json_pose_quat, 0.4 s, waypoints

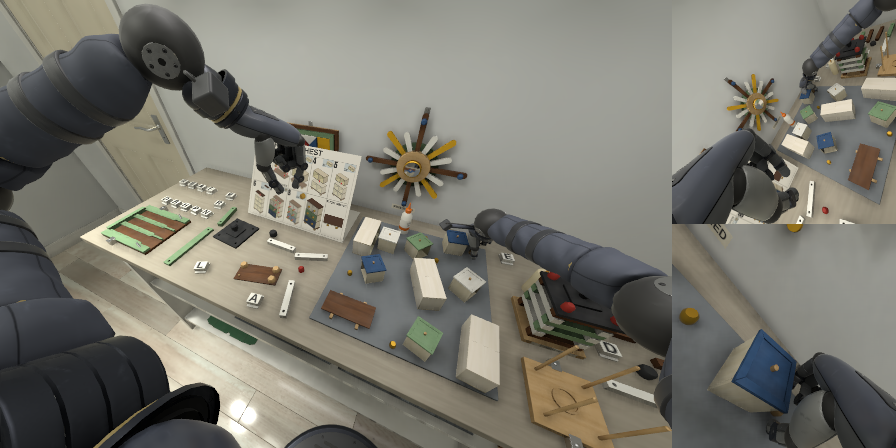R 760 -197 24, 0 -26 -97, 100 1 -1, 20, tips 15 22 124, 15 71 126, 6 43 75, -10 40 66, -21 39 59. L 418 247 366, 1 0 -100, -82 57 -1, 6, tips 15 -32 124, 16 -62 125, 6 -44 74, -10 -40 66, -21 -39 60. Base. Head 22 42. Camera 128 32 581, 69 29 -66, 38 -92 0
{"right": {"position": [0.760, -0.197, 0.024], "rotation": [0.090, 0.696, 0.706, -0.093], "gripper": 0.020, "thumb": [0.015, 0.022, 0.124], "index": [0.015, 0.071, 0.126], "middle": [0.006, 0.043, 0.075], "ring": [-0.010, 0.040, 0.066], "little": [-0.021, 0.039, 0.059]}, "left": {"position": [0.418, 0.247, 0.366], "rotation": [0.003, -0.461, 0.887, -0.002], "gripper": 0.006, "thumb": [0.015, -0.032, 0.124], "index": [0.016, -0.062, 0.125], "middle": [0.006, -0.044, 0.074], "ring": [-0.010, -0.040, 0.066], "little": [-0.021, -0.039, 0.060]}, "base": [0.000, 0.000, 0.000], "head": [0.392, 0.726]}

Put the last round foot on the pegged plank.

{"right": {"rotation": [0.091, 0.696, 0.706, -0.093], "gripper": 0.011, "thumb": [0.015, 0.028, 0.124], "index": [0.015, 0.064, 0.126], "middle": [0.007, 0.043, 0.074], "ring": [-0.010, 0.041, 0.066]}, "left": {"thumb": [0.015, -0.031, 0.124], "index": [0.015, -0.063, 0.125]}, "head": [0.390, 0.726]}
